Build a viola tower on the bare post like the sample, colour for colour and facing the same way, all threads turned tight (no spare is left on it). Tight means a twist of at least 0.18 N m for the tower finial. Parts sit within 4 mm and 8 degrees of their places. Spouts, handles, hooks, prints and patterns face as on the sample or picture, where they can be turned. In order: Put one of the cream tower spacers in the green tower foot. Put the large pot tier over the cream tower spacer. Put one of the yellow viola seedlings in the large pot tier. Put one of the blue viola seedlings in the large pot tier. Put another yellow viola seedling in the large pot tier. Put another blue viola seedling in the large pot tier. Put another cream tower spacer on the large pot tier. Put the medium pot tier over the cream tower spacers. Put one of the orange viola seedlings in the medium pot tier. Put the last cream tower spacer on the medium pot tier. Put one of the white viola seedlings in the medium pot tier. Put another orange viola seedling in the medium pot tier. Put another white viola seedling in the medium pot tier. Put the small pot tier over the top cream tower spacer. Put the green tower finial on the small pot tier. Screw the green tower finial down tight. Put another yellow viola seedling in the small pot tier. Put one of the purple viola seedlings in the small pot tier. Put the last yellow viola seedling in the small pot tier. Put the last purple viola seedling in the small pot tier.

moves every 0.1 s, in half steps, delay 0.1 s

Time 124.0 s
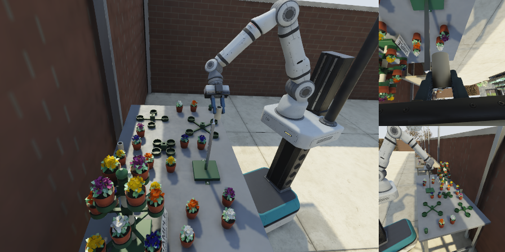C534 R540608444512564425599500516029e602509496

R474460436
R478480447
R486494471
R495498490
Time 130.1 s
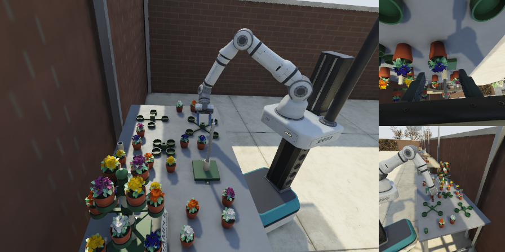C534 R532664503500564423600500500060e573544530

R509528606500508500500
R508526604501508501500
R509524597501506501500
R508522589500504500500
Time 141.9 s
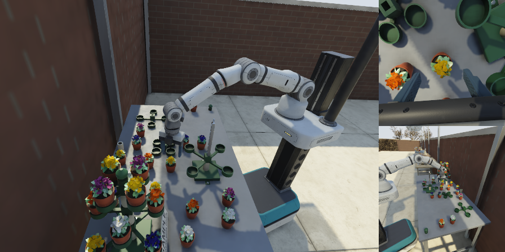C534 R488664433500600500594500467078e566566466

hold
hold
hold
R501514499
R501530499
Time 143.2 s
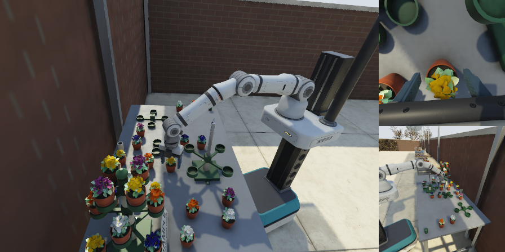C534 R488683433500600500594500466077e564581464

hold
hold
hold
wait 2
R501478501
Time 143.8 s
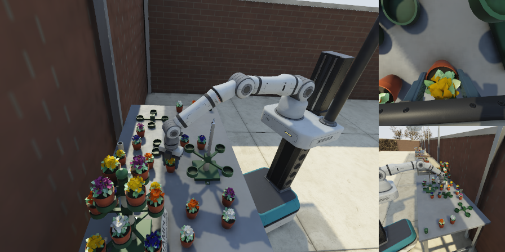C534 R487685433500600500594500466054e563582464

R501456501
R503426503
R509412508
R523400519
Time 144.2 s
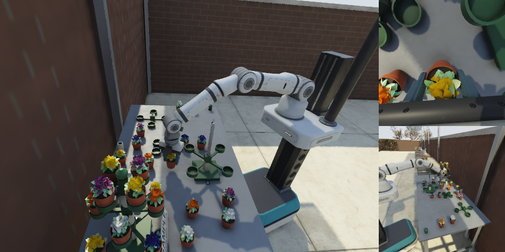C534 R488675433500600500594500466054e564576464

R543402533
R562414548500498500500
R575428558500494500500
R584440563501492499500
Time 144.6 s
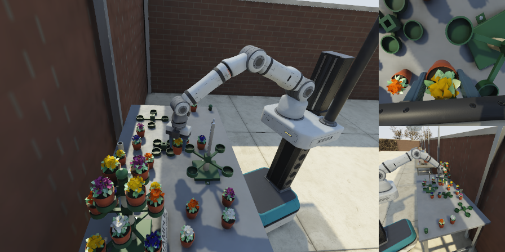C534 R497657440499600500594501467054e570553468

R588442561501490499500
R590444558501488499500
R593444552499488499500
R596448550500488497500
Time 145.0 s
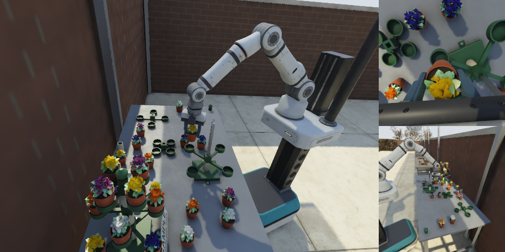C534 R514646453499600500597501474054e582532475

R598456547501486499500
R601472541501486499500
R602490534500486500500
R593516517501488499500
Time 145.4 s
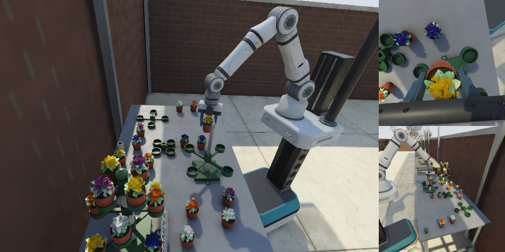C534 R537638462499600500599501484054e599514483

R581542498501490499500
R561564477501492499500
R545572468499494499500
R531564466499494499500
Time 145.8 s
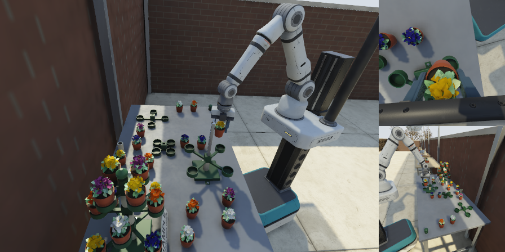C534 R549647461500600501599500489054e601513481

R520550472
R508526483
R503510494
hold
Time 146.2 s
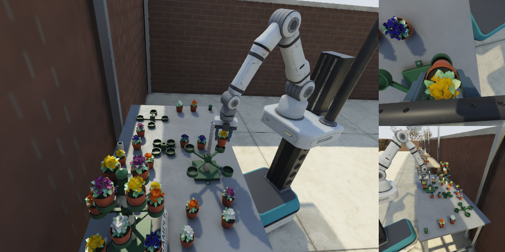C534 R552656456500600500600500491054e596518475

hold
R499508499
R497518497
R499526499
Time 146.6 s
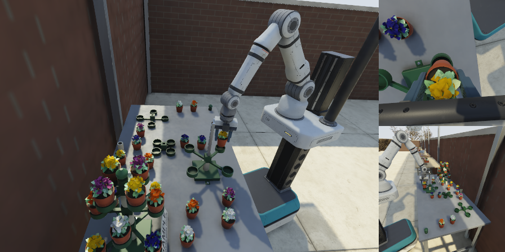C534 R552658456500600500600500491054e595519475

R499526499
R500524500
R500520500
R500514500
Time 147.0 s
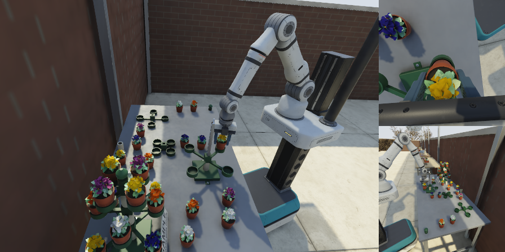C534 R552662456500600500600500491054e593522474

R500510500500500500512
R501506501
hold
hold
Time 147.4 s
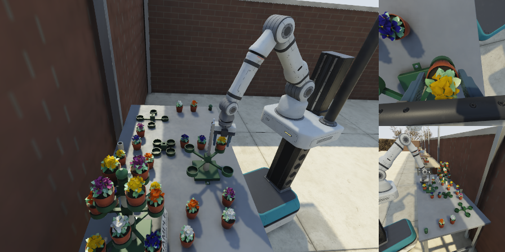C534 R552664456500600500600500491064e591523473

hold
hold
R500482500
R500462500
R500444500
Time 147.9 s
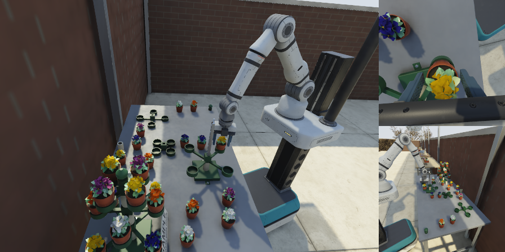C534 R552662456500600500600500491066e592523473

R501438501
R499442507
R499452518
R495466538
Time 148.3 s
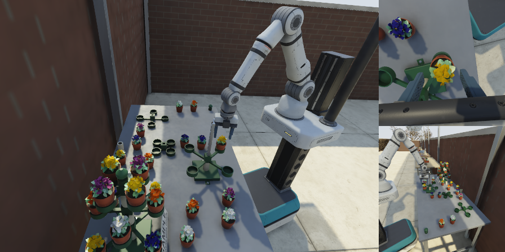C534 R552651457500600500600500491066e599516477

R487480559500500500512
R473502571
R461524570
R446546562
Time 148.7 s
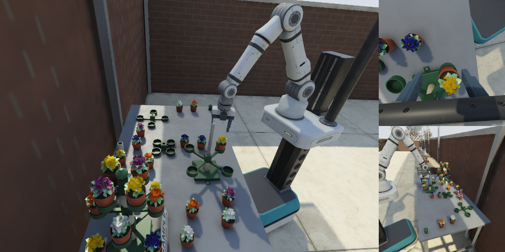C534 R547649470500600500600500491078e598514485

R436558552
R437560542
R442556534
R452544526
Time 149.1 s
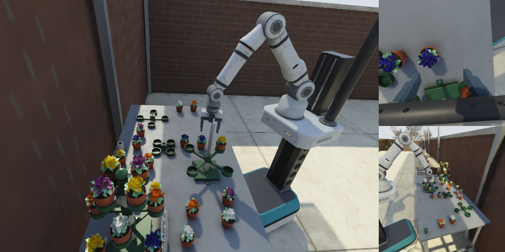C534 R536659478501600500600499491078e588522487

R463532520
R479516511
hold
hold
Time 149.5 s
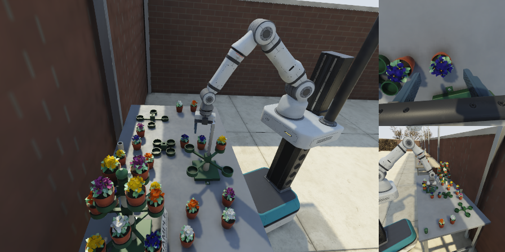C534 R530665481500600500600500492078e580529489

hold
hold
R500514500
R499532499
R499550499
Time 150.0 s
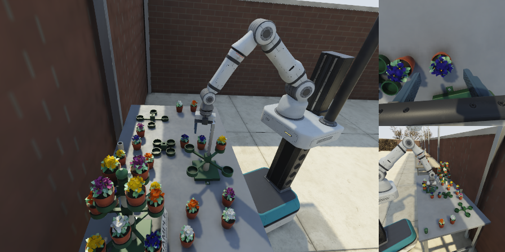C534 R530666481500600500600500492078e580529489

R500558500
R501560501
R500558500
R500548500
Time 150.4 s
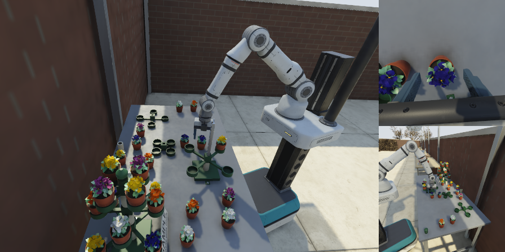C534 R530677481500600500600500492078e574537488

R501536499501500501473
R500520500
R500510500
hold
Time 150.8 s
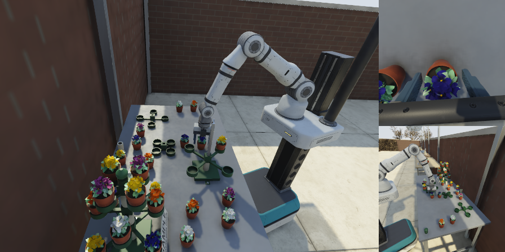C534 R530685481500600501600500492064e571543487

hold
hold
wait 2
R500480500
R500460500
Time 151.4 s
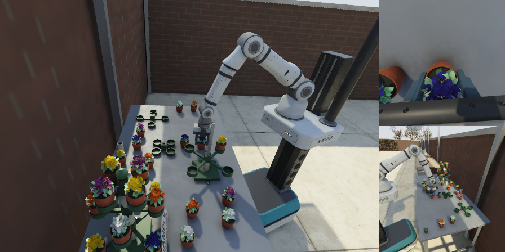C534 R530685481500600501600500492054e570543487

R506440503
R514432505
R529422510500498500500
R545414516
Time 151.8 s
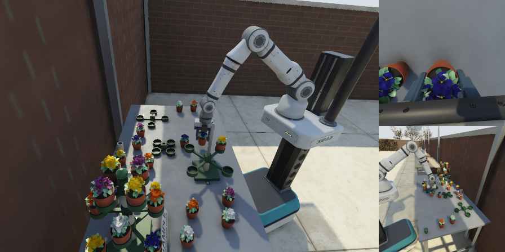C534 R531675481499600501600501492054e576535488

R558412523499496499500
R563412525
R568414527500496500500
R568414527
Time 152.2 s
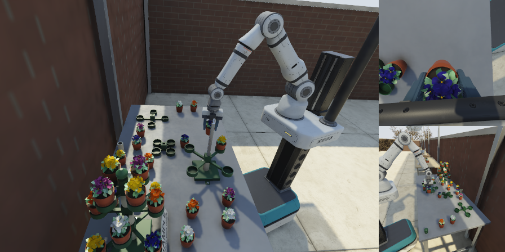C534 R541658486500600500600500494054e589520492

R568416527500496500500
R566416525
R566416525500496497500
R566416525
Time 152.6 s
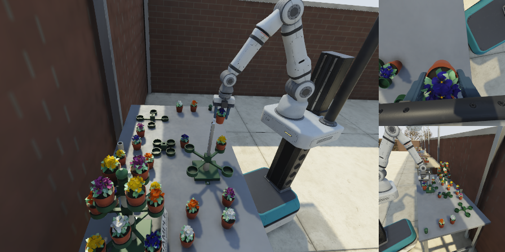C534 R556639492499600500600501496054e614503498

R563422525501498499500
R555430523500498500500
R545444516
R532458513
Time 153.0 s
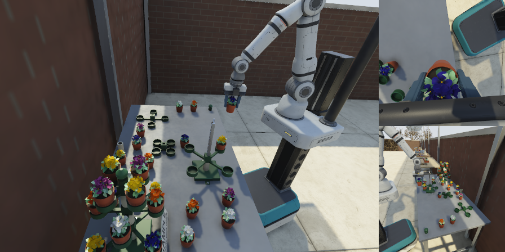C534 R567625496499600500600501498054e630498500

R517478508
R506492503
hold
hold
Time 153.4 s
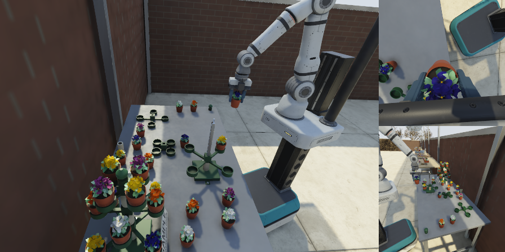C534 R572620498499600500600501498054e638496501

hold
hold
B502500504
B506500512
B512500523
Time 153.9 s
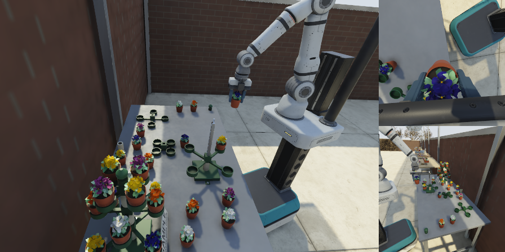C534 R571620498500600500600500498054e638496501

B517500535
B521501547
B525501559
R501500499 B530502570
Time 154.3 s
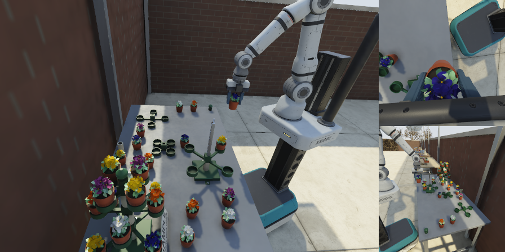C534 R567620490500600500600500504054e633496497

B535503579
R500500497 B538504590
B541505597
R501500499500498500500 B544506605
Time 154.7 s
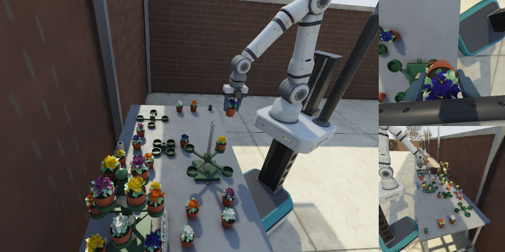C534 R559620469500600500598500518054e623496485

R500500497 B546508610
B547508613
B548509612
B550512609
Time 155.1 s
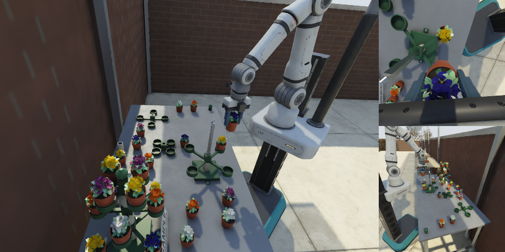C534 R555620431500600500589500545054e612496462

B551514605
B547509598
B548513591
B549518580
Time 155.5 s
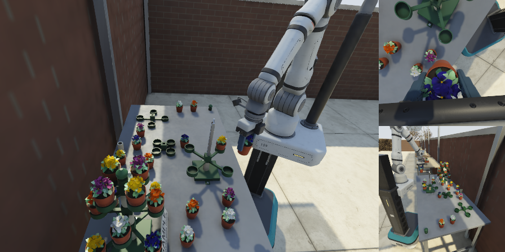C534 R562620397500600500575500567054e608496444

B544513576
B540513574
B539518561
R509502490 B535518563
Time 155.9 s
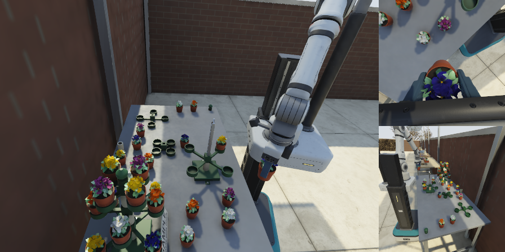C534 R573619366500600499558501582054e609496421

B530517561
B528520549
B523522542
R506500497501502501500 B517520536
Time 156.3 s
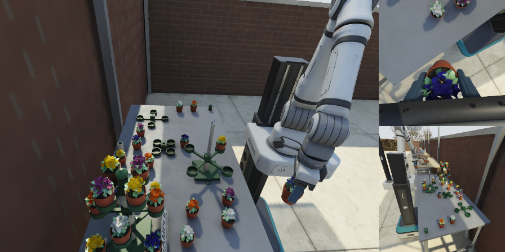C534 R587619344500600499543500590054e612496405

B513522525
R499500501 B509525511
B503524503
B498524498
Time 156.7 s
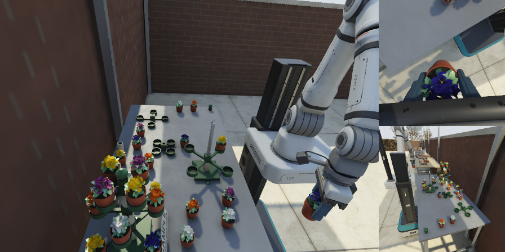C534 R596620333499600500535500594054e614496397

B490525498
B481524501
B471523510
B462522516
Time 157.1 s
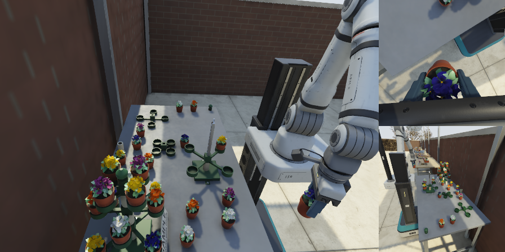C534 R592620339500600500538500592054e613496404

B455521517
B450520518
B446519518
B444518518
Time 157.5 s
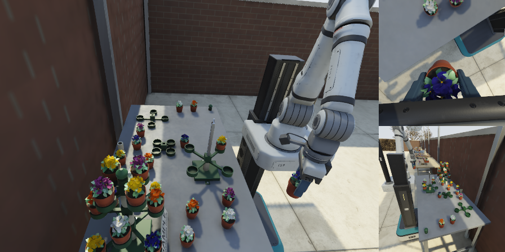C534 R591620355500600500538500592054e612496418

B443518518
B445517517
B449516517
B455516517
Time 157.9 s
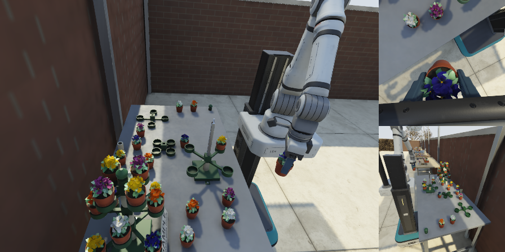C534 R590620377500600500538500592054e611496440

R500500497 B462516518
B471515518
R499500499 B481515518
hold
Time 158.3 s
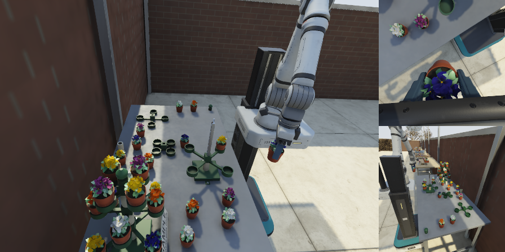C534 R589619393500600500539500592054e610496456

hold
hold
hold
hold
